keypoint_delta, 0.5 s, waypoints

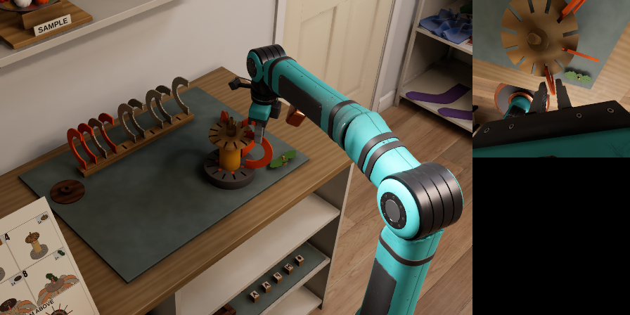R 93 1015 1266, -3 100 1, 28 0 96, 18. Base. Camera 1176, 2 65 76, 100 -3 0

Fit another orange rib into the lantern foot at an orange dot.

R445444520518499496490499499 B500501500
